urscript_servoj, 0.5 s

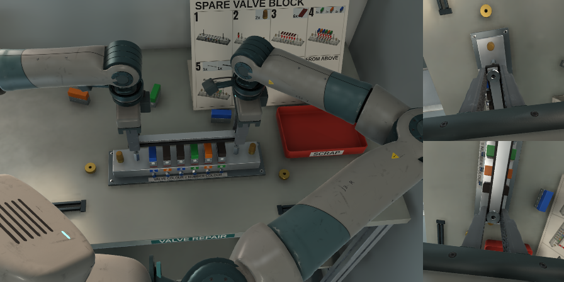R joints 105 64 -104 118 -85 86 -37, 516 -368 925, 0 0 -100, 100 -1 0, 26. L joints 91 2 -86 95 91 -94 3, 518 -118 925, 0 0 -100, 100 -1 0, 26. Torso joints 639. Base. Camera -112 -177 1854, 55 -11 -83, -11 -99 5
servoj([1.8407, 1.1222, -1.8215, 2.0520, -1.4762, 1.5066, -0.6440]) # right
rq_move(204) # right
servoj([1.5856, 0.0352, -1.5003, 1.6626, 1.5875, -1.6387, 0.0485]) # left
rq_move(204) # left
set_torso([0.639])
set_base([0.000, 0.000, 0.0000])

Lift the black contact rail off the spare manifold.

servoj([1.9131, 1.1592, -1.7850, 2.1177, -1.4077, 1.5839, -0.6136]) # right
rq_move(220) # right
servoj([1.6329, 0.0312, -1.4499, 1.7254, 1.6481, -1.6815, 0.1213]) # left
rq_move(224) # left
set_torso([0.638])
set_base([0.000, 0.000, 0.0003])
